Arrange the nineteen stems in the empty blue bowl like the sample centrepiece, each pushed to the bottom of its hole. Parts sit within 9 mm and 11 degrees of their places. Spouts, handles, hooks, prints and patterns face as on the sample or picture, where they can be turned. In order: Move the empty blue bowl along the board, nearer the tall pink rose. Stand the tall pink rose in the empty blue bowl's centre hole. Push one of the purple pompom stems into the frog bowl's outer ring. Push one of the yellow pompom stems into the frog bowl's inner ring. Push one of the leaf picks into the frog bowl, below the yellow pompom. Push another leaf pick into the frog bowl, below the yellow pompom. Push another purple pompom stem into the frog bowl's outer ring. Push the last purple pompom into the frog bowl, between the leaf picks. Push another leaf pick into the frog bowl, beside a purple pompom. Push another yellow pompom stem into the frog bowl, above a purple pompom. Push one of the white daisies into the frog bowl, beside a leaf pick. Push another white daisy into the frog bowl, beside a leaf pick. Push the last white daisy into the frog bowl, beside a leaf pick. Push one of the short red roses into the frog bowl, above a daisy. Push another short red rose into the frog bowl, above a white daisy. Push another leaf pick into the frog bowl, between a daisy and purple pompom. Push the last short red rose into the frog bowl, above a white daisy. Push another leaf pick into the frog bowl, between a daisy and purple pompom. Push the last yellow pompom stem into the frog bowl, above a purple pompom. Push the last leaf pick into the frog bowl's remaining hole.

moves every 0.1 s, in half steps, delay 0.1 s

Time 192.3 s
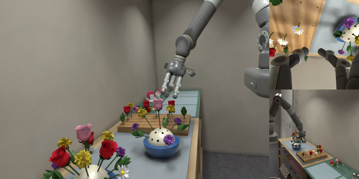C509 R538549496458591497487490401025t500472675i530621661m500520677r470622660e627411476

R519534521502498512500r500504496
R517532521502498512500t500501500
R518534519500500511500i500503497r500505496
R518534519500500511500i500503497
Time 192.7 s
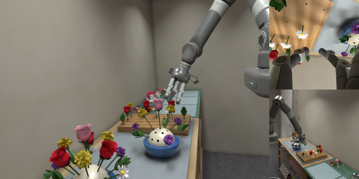C509 R542557502449586497489490401026t500474676i530619662m500523678r470622659e637421489

R518534519502500512500r500503497
R518534519502500510500i500503497
R516536518500500509500i500503497
R514536517500500509500i500503497
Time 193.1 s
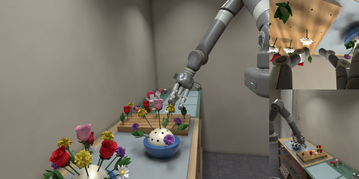C509 R546565506443582497490490401026t500474676i530617664m500523678r470625656e646431498

R516534518500500509500
R515532515501500507500i500505496
R511530514501500507500
R509526510
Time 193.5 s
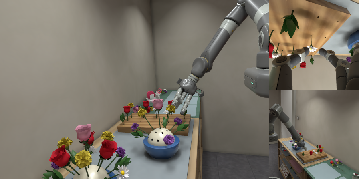C509 R549572509438578498491490401026t500474676i530619662m500523678r470625656e654442504

R508522508500500504500i500505496
R506520507i500505496
R505516504501500503500
R503512503
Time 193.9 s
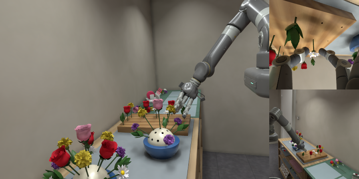C509 R550577511436577498491490401026t500474676i530623658m500523678r470625656e658448506

R502510501499500502500i500502498
hold
hold
hold
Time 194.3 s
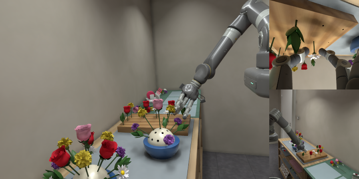C509 R550578511435576498491489401026t500474676i530623659m500523678r470625656e659450507

hold
R490508498
R481516498
R475518498
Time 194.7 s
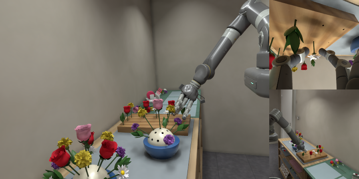C509 R549579511435576497491489401026t500474676i530623659m500523678r470625656e658451508

R477514499
R478512499
R477510499t500501500i500502498m500499500
R477510499t500504498i500501499m500494498r500498502
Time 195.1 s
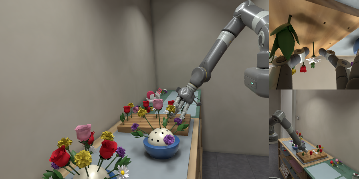C509 R543583510435576497491489401025t500474676i530623659m500523678r470625656e650453511

R480510500t500502500i500502498m500498500r500500501
R489506500t500505499i500501499m500493498r500498502
Rt500508498i500498502m500488496r500495505
Rt500500501i500504496m500502501r500500499
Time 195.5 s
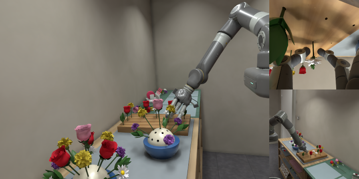C509 R540584510435576497491489401013t500479675i530621661m500515676r470622659e646454512

Rt500502501i500504496m500501502r500502498
Rt500502501m500501502
Rt500504500m500497501
Rt500505500m500496500
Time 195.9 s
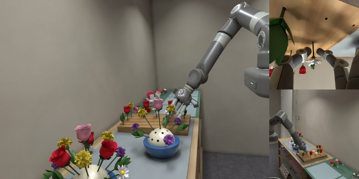C509 R540584510435576498491489401010t500482676i530621661m500515678r470624657e647454512

Rt500505500m500496500
Rt500504500m500495500
Rt500505500m500495500
Rt500505500m500495500
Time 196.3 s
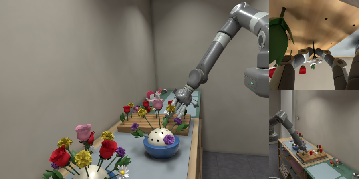C509 R540584510435576498491489401002t500486676i530621661m500511678r470624657e647454512

Rt500502499i500504497m500495498
Rt500507496i500501499m500487493r500494505
Rt500513493i500496503m500479488r500493506
Rt500514493i500492506m500479489r500493506
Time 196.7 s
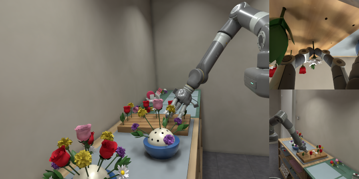C509 R540584510435576498491489401000t500487675i530621660m500509677r470620661e647454512

Rt500514494i500492506m500479490r500492506
Ri500492506r500492506
Ri500492505r500492506
Ri500492505r500492505
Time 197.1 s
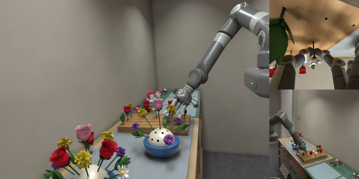C509 R540584510435576498491489401000t500488675i530611668m500509677r470611668e647454512

Ri500492505r500492505
Ri500492505
Ri500492504r500494503
R500498500
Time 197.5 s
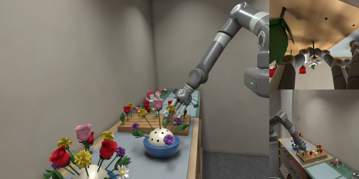C509 R540584510435576498491489401000t500488675i530602673m500509677r470604672e647454512

R500484500i500496502r500496502
R500466500i500496502r500495502
R501456498
R501452498
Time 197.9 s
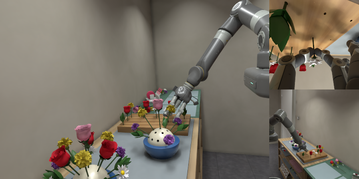C509 R540578510435576498491489401000t500488675i530596676m500509677r470597675e648449509

R500452500500506500500r500498501
R499450497498512499500
R499440493497518497500
R500426489496522494500
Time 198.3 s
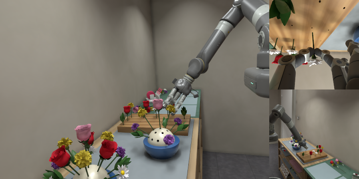C509 R540566510436577502482488402000t500488675i530595676m500509677r470595676e647436502

R502426486498524490500
R503434482498526488500
R502438481498526488500
R503444482500524489500
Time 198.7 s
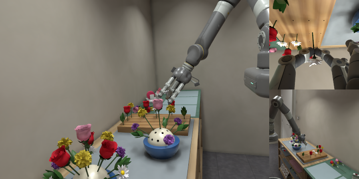C509 R541551507444582513463489408000t500488675i530595676m500509677r470595676e636414481

R503462484500518491500
R500476489499512493500
R501484492501508494500
R504484491501508494500
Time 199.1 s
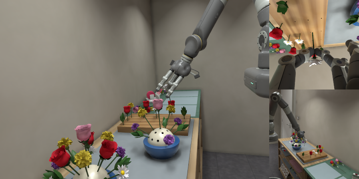C509 R542544504451585519452492413000t500488675i530595676m500509677r470595676e628405466

R503482488501510494500
R501482487501510494500
R502482490501510494500
R502482490501510494500
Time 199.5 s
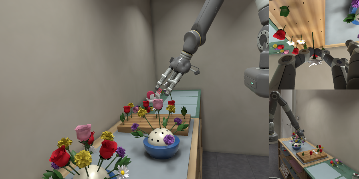C509 R543540501456587523445494417000t500488675i530595676m500509677r470595676e623401454

R503482488501510494500
R502482490501510494500
R502486490501508494500
R502490490502508494500
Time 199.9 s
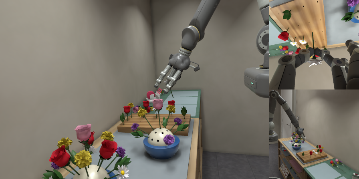C509 R543537499462589526439497421000t500488675i530595676m500509677r470595676e619398444

R501490492502508496500
R502490490502506496500
R502490490502506494500
R502490490502508494500
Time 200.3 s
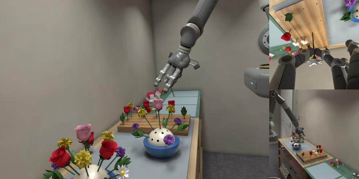C509 R544535497466589529435500424000t500488675i530595676m500509677r470595676e618398437

R501490492502508496500
R502492490502506496500
R502492490500506496500
R502490490500508496500
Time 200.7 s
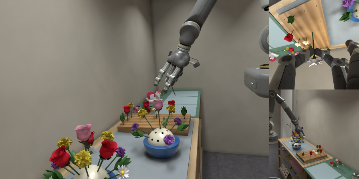C509 R544533495470590532431503428000t500488675i530595676m500509677r470595676e618397434

R501490492502508496500
R501492492502508496500
R502492490502508496500
R500490489502506494500
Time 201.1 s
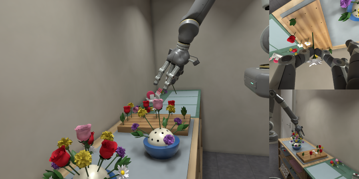C509 R545531493475590534427505432000t500488675i530595676m500509677r470595676e619397432

R505486474506514492500
R508480457509526489500
R510476448512534488500
R512480438515538491500
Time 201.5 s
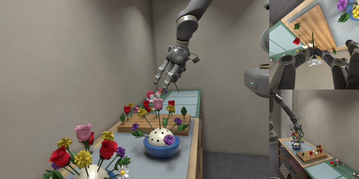C509 R546527485488589543417515446000t500488675i530595676m500509677r470595676e621396429

R514486423519542495500
R513492414523542503500
R508502412523540512500
R502512414524538521500
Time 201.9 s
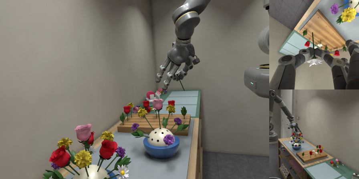C509 R549524470501582557405519474000t500488675i530595676m500509677r470595676e619397426

R495522417522532529500e446510483
R488528416519524537500e441514475
R488530416517520542500
R492534422514518543500
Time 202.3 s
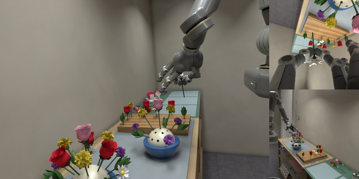C509 R547529451496572570400497497000t500488675i530595676m500509677r470595676e607399423

R493540430513514545500
R498544434510510548500
R504546436509508550500
R509550445509508550500
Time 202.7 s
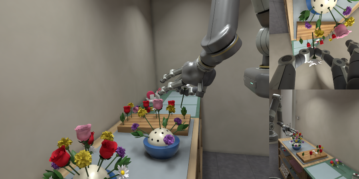C509 R546539434477558578410458505000t500488675i530595676m500509677r470595676e587408410

R512556453506506551500
R511560464505504550500
R514562478506504546500
R514564489505504544500
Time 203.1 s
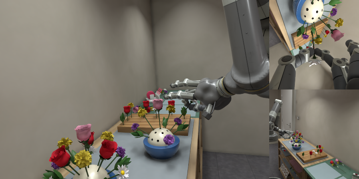C509 R548551426462542582432427505000t500488675i530595676m500509677r470595676e569426391

R510570498504504541500
R508574508501504538500
R503572512502504531500e457616449
R499562513501504522500
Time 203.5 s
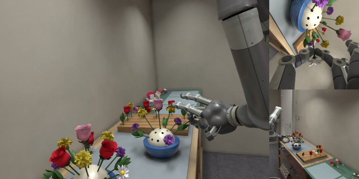C509 R550567427454527585456410504000t500488675i530595676m500509677r470595676e558452375

R495546511500504515500
R498522506
hold
hold
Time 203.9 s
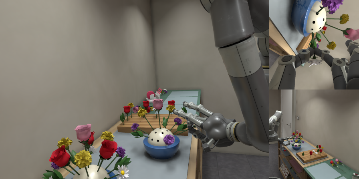C509 R549573428454523586462408505000t500488675i530595676m500509677r470595676e555461372

R494504504
R488508508
R488508508
R491508507
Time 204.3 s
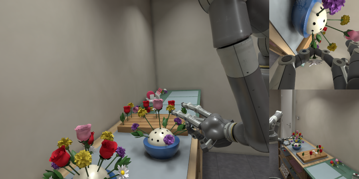C509 R547574430454524586462408505000t500488675i530595676m500509677r470595676e555462373

R489506504
R489506504
R489506504
R489506504
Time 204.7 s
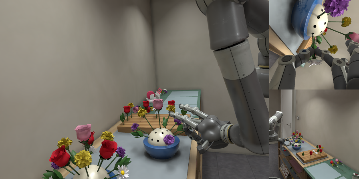C509 R545575430454524586462408505000t500488675i530595676m500509677r470595676e554463373

R487508505
R482510507
R480510506
R482510507
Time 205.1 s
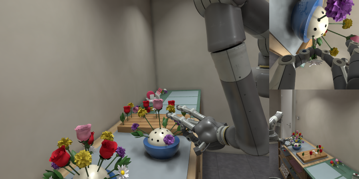C509 R542577431454524586462408505000t500488675i530595676m500509677r470595676e553464374

R482510507
R483510508
R489506506
hold
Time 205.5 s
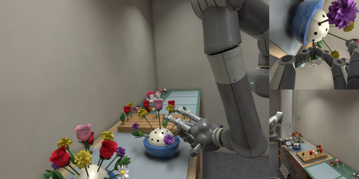C509 R540578433455523586462408505000t500489675i530595676m500509677r470595676e552465375

hold
R495502502t500510496m500483493
R497502501t500503499m500494498
R497502501t500499500m500501500
Rt500498500m500502500
Rt500496500m500502500
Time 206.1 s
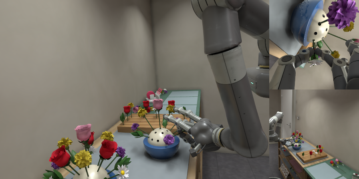C509 R540579433454524586462408505001t500487675i530595676m500512678r470595676e552465375

Rt500496500m500503500
Rt500488500i500515492m500511499r500514492
Rt500490501i500517491m500510500r500519489
Ri500517490r500520488
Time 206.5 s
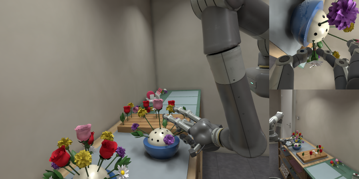C509 R539579433454524586462408505018t500478675i530606671m500520677r470606671e552465375

Ri500514490r500517488
Ri500511491r500511491
R502498496t500499500i500510492r500507494
R505498478r500504497
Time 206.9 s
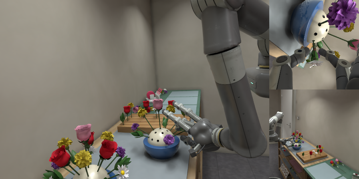C509 R540579432454524586462408505024t500475676i530621660m500523678r470622659e552465375

R509494460
R511484450i500501499
R510470452498500499500t500499500m500501500
R510442461494500498500
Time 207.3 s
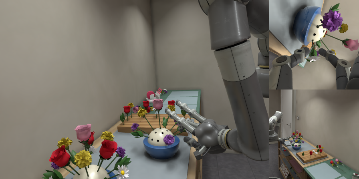C509 R542575422454525585462408506024t500475676i530623658m500523678r470625657e556461371

R508418471490502493500i500502498e529398539
R505418485482502490500e518384580
R499426497478502486500e517388607
R496432505476502485500e528392617
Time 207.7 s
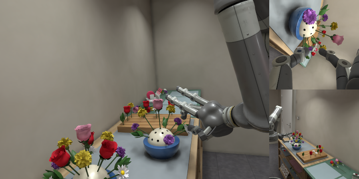C509 R543558418457538582455413517026t500474676i530623659m500523678r470624657e561436387

R493440510473500482500e547394618
R489450519471498477500
R487458525468498473500
R488466532468496473500
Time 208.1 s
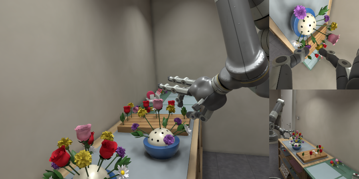C509 R541547421465562570441428535026t500474676i530623659m500523678r470624657e576414412

R490472539470496474500e610430567
R490476544470496474500e611444540
R492482544469494476500e599458528
R494486550470492478500e578470527
